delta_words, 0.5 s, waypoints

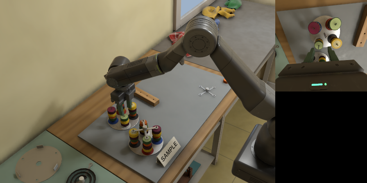R -111 872 947, 0 100 0, 60 0 80, 45. Base. Camera 983, -4 63 77, 100 6 0

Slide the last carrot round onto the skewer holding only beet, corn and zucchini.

R right 163 up 20 away 91 tipaway 0 close 4 B500500500
